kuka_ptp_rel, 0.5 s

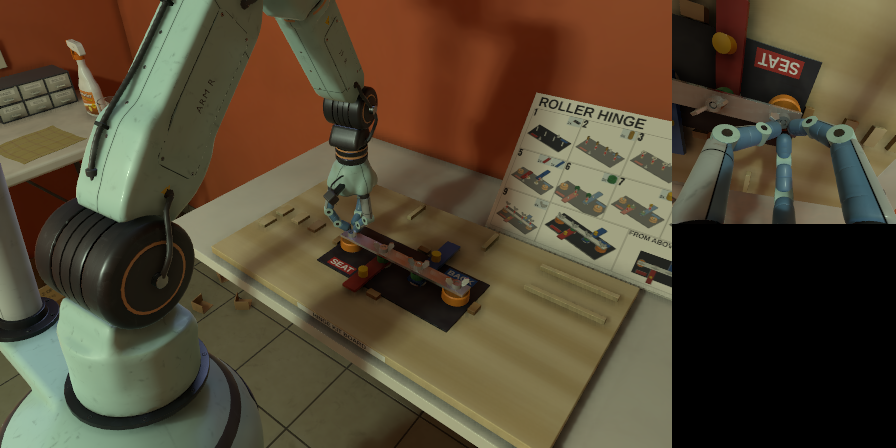R joints -7 30 109 -2 33 -65, 453 58 76, 0 0 -100, 28 96 0, 7, tips 0 -12 142, 13 7 143, -7 4 141. Torso joints 279. Base. Camera -188 -453 650, 62 54 -57, 64 -77 -4

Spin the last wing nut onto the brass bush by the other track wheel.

PTP_REL {A1 -0.04, A2 -0.03, A3 0.05, A4 -0.05, A5 -0.03, A6 0.08}
GRIP(27.9)
SET_thumb({thumb_x 0.0, thumb_y -15.2, thumb_z 8.2})
SET_index({index_x 20.8, index_y 12.5, index_z 13.5})
SET_middle({middle_x -20.2, middle_y 11.8, middle_z 12.8})
